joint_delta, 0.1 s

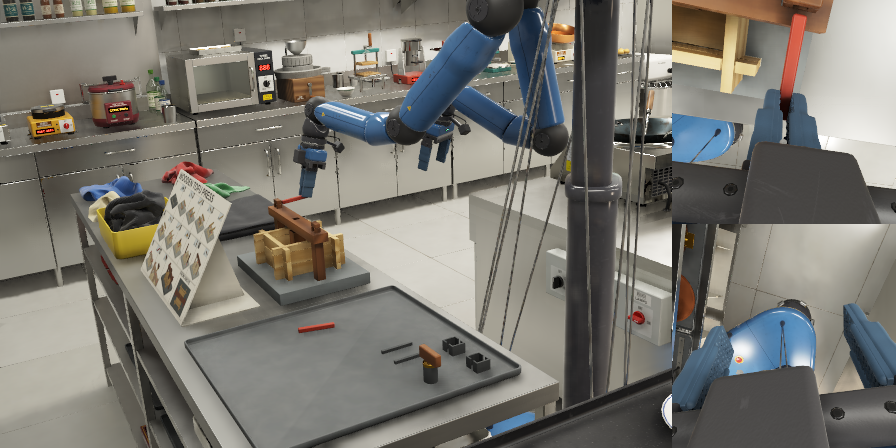R joints 20 -21 140 0 -104 -1, 324 -302 200, 24 -8 -97, -32 -95 0, 94. L joints -30 38 60 -14 -94 72, 619 -29 180, 18 18 -97, 70 -72 0, 9. Torso joints 834. Base. Camera -110 1787 719, 32 -90 -31, -95 -31 -7

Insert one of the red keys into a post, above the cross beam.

L500498502500500501492 B500500500
